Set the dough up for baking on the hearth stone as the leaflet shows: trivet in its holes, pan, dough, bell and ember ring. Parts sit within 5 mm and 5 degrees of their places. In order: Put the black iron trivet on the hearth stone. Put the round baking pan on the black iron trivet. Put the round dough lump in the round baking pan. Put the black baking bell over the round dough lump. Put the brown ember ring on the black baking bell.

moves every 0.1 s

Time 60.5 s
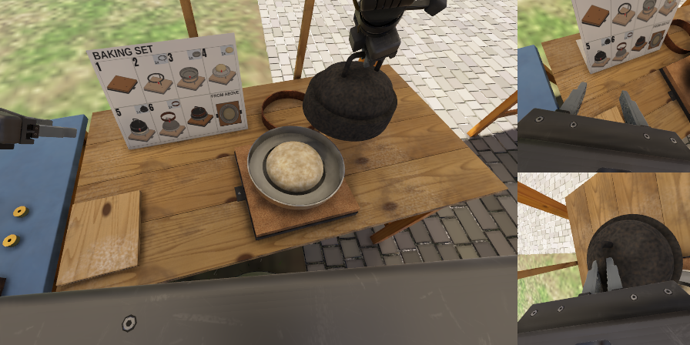C559 R565577375530584545525539411012e590493315 L392593336522577560594500465060e343541243

R456494454e457473488
R457495455500501499500e455475486
R457496455e454479487
R458496455e456484488
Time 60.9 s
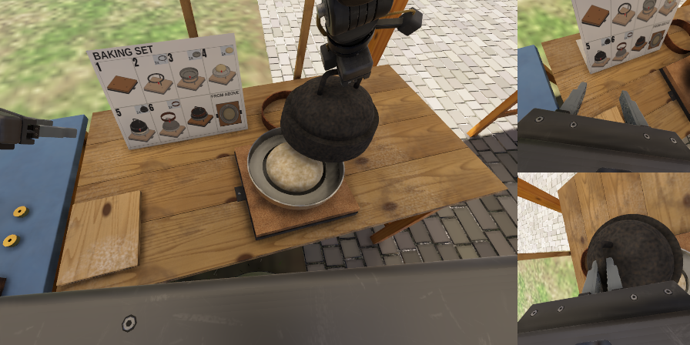C559 R548576358531584545523539411012e574484311 L392593336522577560594500465060e343541243

R458496455e457487488
R461497458499500500500e456486482
R468502465e457488481
R476507474e465496488
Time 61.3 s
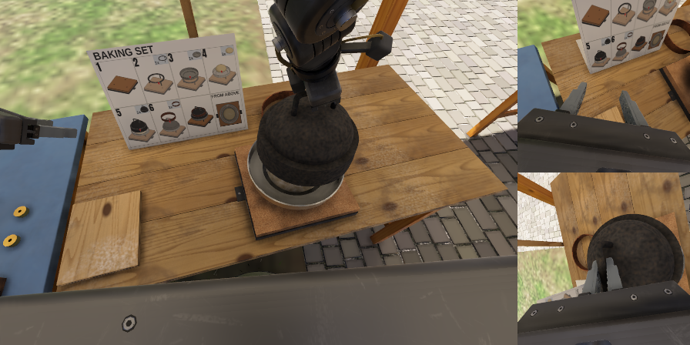C559 R532577342531584544523538411012e557479305 L392593336522577560594500465060e344541243

R487510485500500499500e475502496
R496510493e487507503
R501505498e494504502
Re498501500
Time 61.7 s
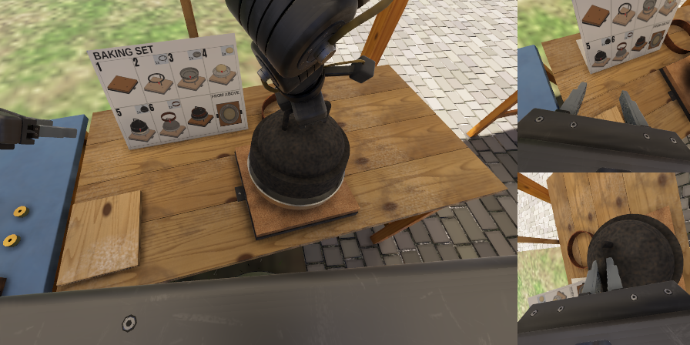C559 R529582339531584544524538411012e551480306 L392593336522577560594500465060e343541243

hold
R499495497
hold
hold
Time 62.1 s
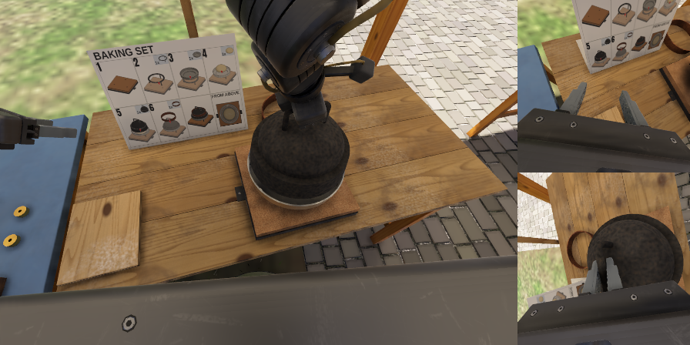C559 R529582339531584544524538411012e551480306 L392593336522577560594500465060e344541243

hold
R500497499
R500497499
hold
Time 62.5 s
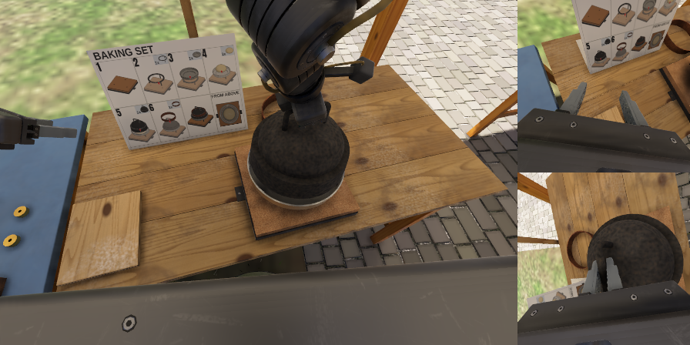C559 R529583339531584544523538411012e551481306 L392593336522577560594500465060e343541243

hold
hold
R500503498
R500510498501500500500
R500515498e491511508
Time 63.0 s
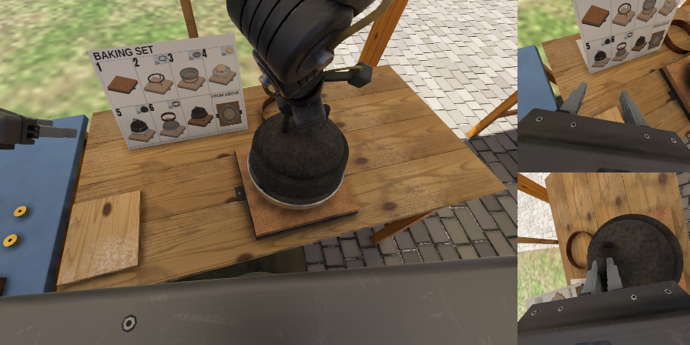C558 R530585339531584545523539411012e550483308 L392593336522577560594500465060e343541243

R499513498e490510506
R499512498e492509506
R499511497e493509506
R500510497e494509506
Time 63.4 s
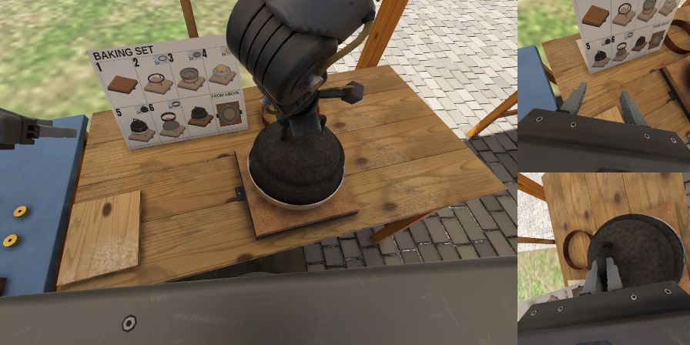C559 R530592339531584545523539411012e546487311 L392593336522577560594500465060e344541243

R500508497e494507503
R500503498e497503501
Re500500499
hold
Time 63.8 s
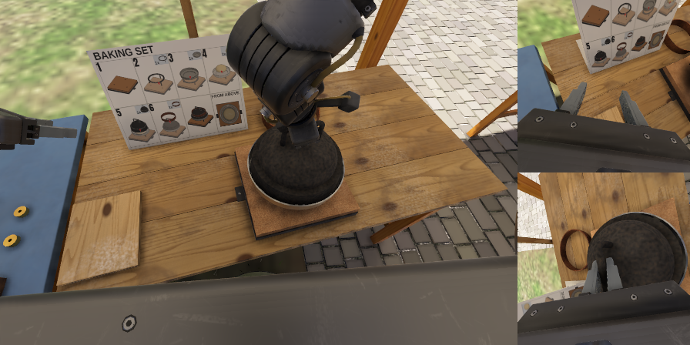C559 R530596339531584545523539411012e545489313 L392593336522577560594500465060e343541243

hold
R500499500500500500526
hold
hold
R500500499
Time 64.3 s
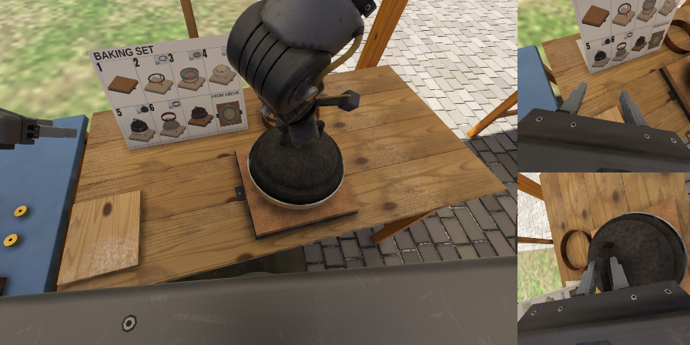C558 R530595339531584545523539411024e545490313 L392593337522577560594500465060e344541243

hold
hold
R498494496
R494484491
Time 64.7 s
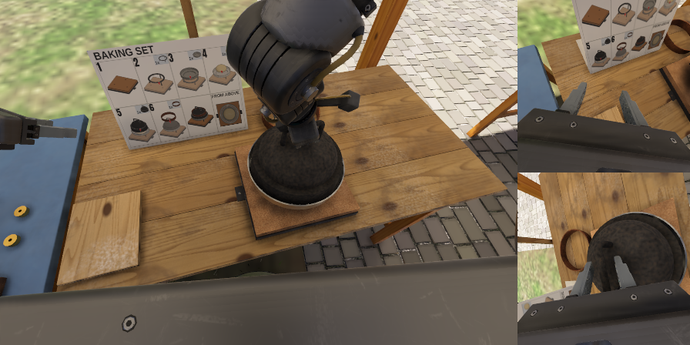C558 R529595339531584545523539411038e545489313 L392593336522577560594500465060e344541243

R490471485e499476477
R488460480e501468468
R496460486500497499493
R513471502499491497500
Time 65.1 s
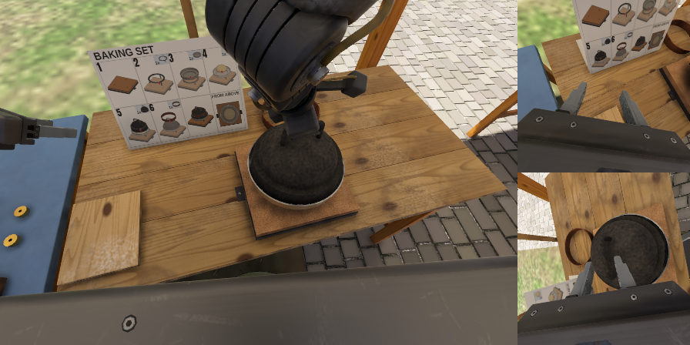C558 R526581333531583546525539411035e546479303 L392593337523577560594500465060e344541244

R531486519498485495500
R542497530497482494500
R542505534497481494500
R536511535498481494500e546514517
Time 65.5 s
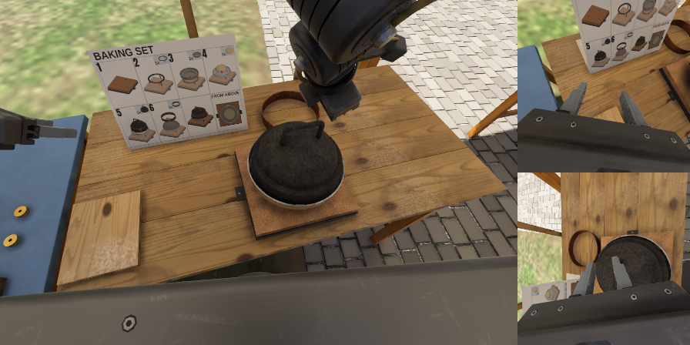C558 R537578341527583549544534417031e564478306 L392593336522577560594500465060e343541243

R527518536498481494500
R518527538498481494500
R513535540499481494500e528540532
R511540541499481494500e528547533
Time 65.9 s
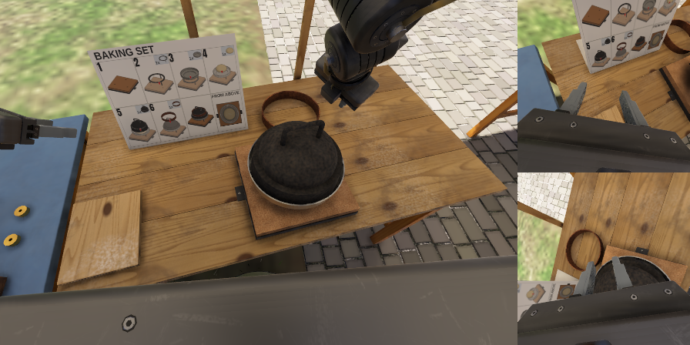C558 R548588358520583553569526433031e578489316 L392593337522577560594500465060e344541243

R509541540499481494500e531553531
R509540540499481494500e533557527
R509540539499481494500e534559522
R509541540498481494500e530552515
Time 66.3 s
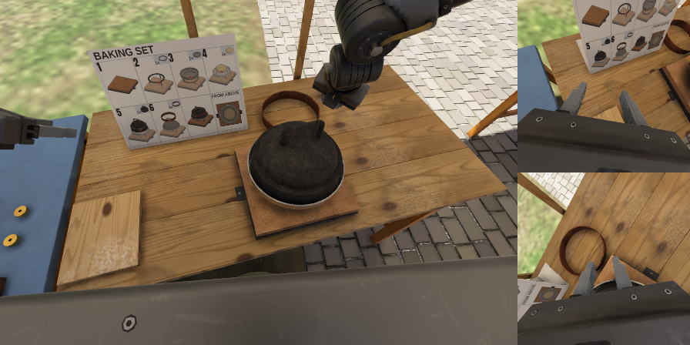C558 R552604373513583555586518453031e591511327 L392593336522577560594500465060e344541243

R508541540498481495500e526550511
R508540540499481495500e522548508
R508539539499481495500
R508539538499481495500e511540505
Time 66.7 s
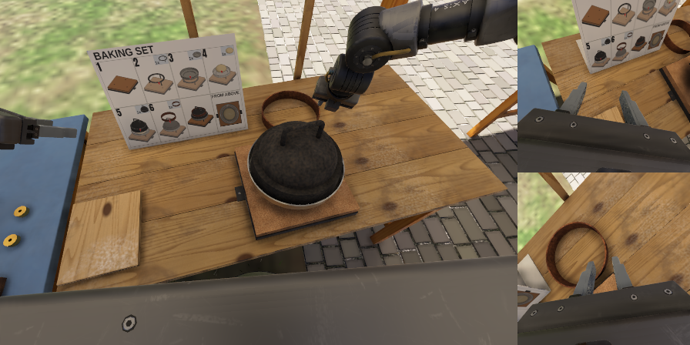C558 R555620389506584554597509476031e599529330 L392593336522577560594500465060e343541243

R507534534499483495500e507536504
R506529528499486496500e503529503
R503522522500490497500
R501514515500493499500
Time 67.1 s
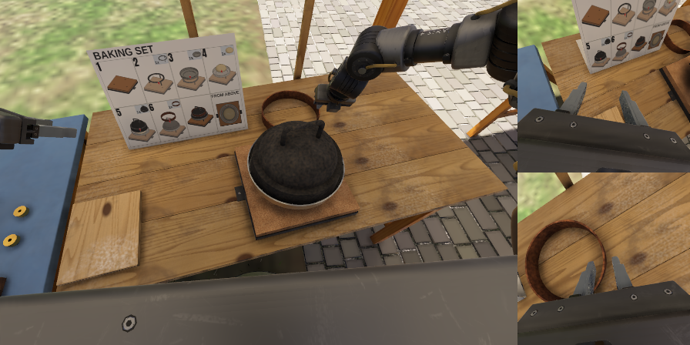C558 R558632400501585553600502495031e600540332 L392593336522577560594500465060e343541243

R499508508500495499500
hold
hold
hold
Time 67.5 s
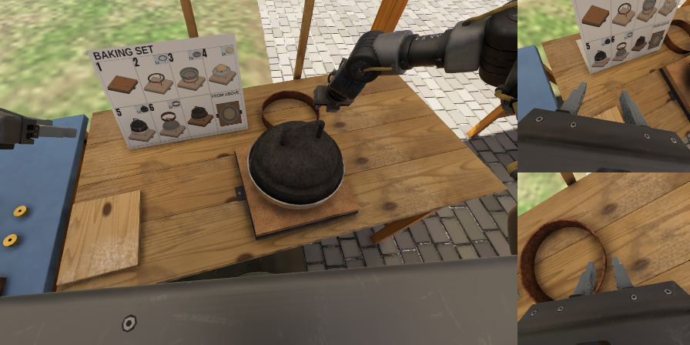C558 R558634402499585553600501499031e599542332 L392593336522577560594500465060e344541243

R500508506
R500517512500500501500
R500525516500500501500
R500524516
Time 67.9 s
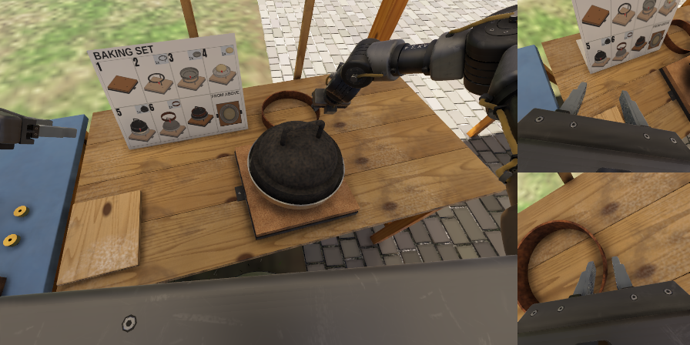C558 R558641407498585553600502499031e597547333 L392593336522577560594500465060e343541243

R500522514
R500518511
R500511506
hold
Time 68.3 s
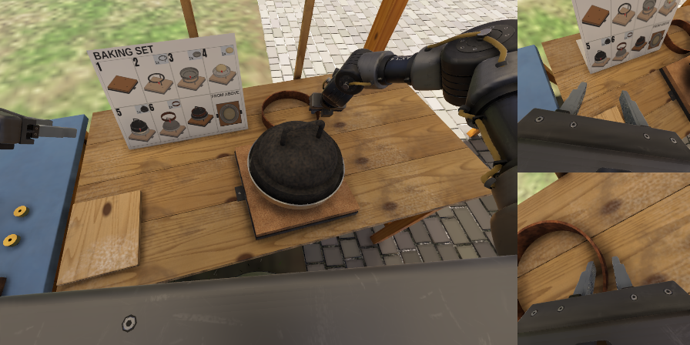C558 R558648411498585553600502499031e593553335 L392593336522577560594500465060e344541243

hold
R500500500500500500469
R500500500
hold
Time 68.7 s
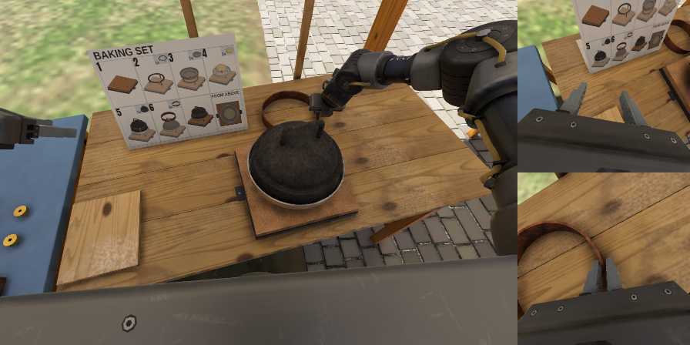C558 R558648411498585553600502499005e593554335 L392593336522577560594500465060e344541243

hold
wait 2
R500499500
R500492500
R500484500
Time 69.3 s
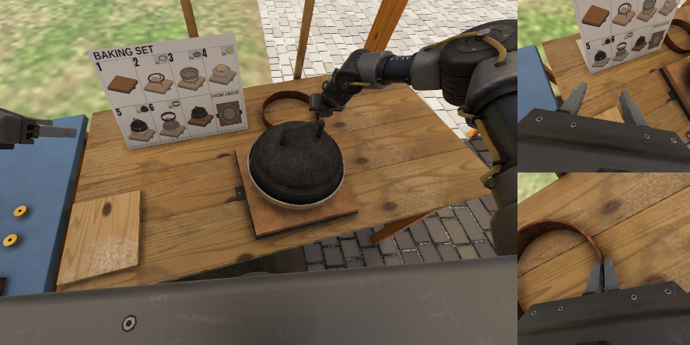C558 R558647411499585553600501499005e592553334 L392593336522577560594500465060e343541243

R500473501
R499467500
R499465499
R499470499
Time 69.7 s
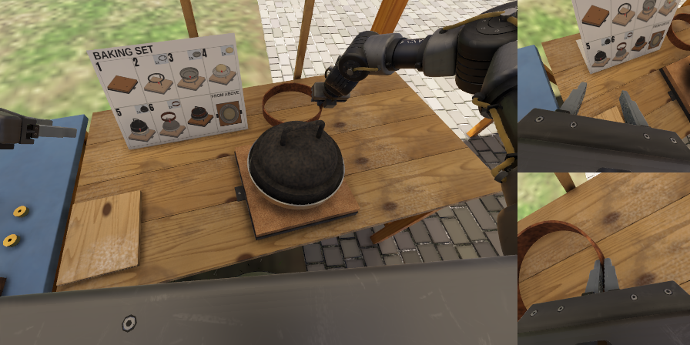C558 R558636411500585553600501499005e594546334 L392593336522577560594500465060e344541243

R499478500
R499486500
R500492499
R500496499501500502500
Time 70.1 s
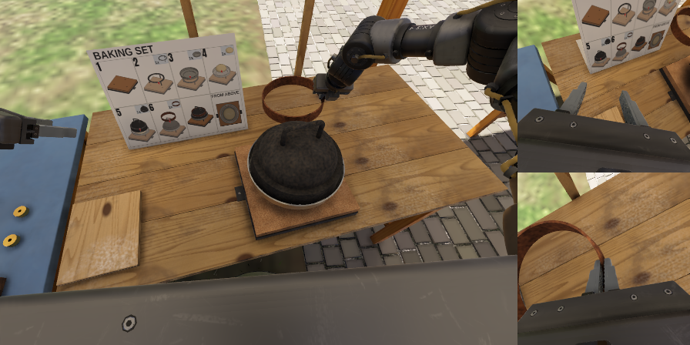C559 R558630411500585553600501499005e595542333 L392593336522577560594500465060e344541243

R500498499501500503500
hold
hold
R497486497500497502500
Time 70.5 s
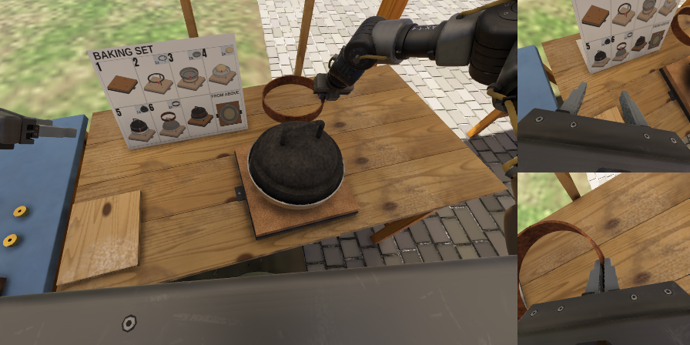C559 R558630411499585553600502499005e596542333 L392593336522577560594500465060e343541243

R495471494500494502500
R492453490500490503500
R491445487500489503500
R491441487500488503500
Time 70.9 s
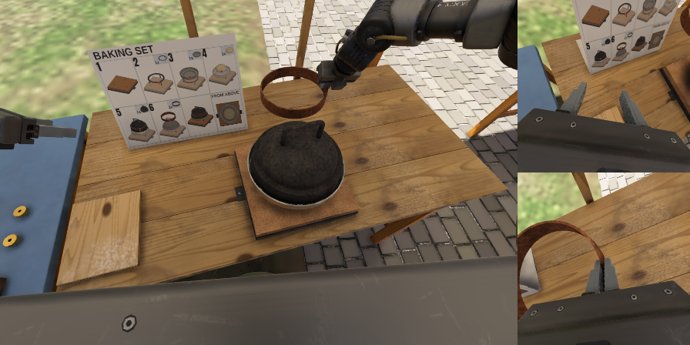C559 R556618408493585552600503509005e601533330 L392593336522577560594500465060e344541243

R490440487500487502500
R490440487500487502500
R490440486500487502500
R490440482499486503500e509466483
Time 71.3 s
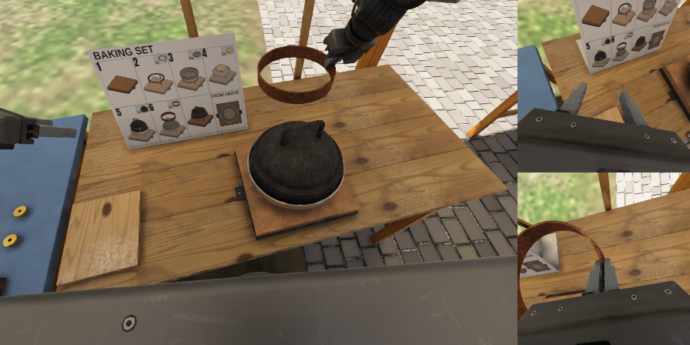C559 R552593402481585550595503530005e607520324 L392593336522577560594500465060e344541243

R490445476499485503500
R491457464499485502500
R491472451500485502500
R492487442499486502500
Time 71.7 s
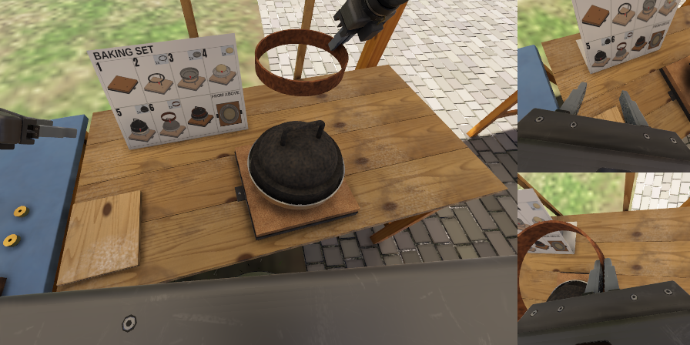C558 R549576389471585545587504549005e614510316 L392593336523577560594500465060e344541243

R492495439499486503500
R492499438498486502500e526498478
R492500441498487502500
R493507449498489502500
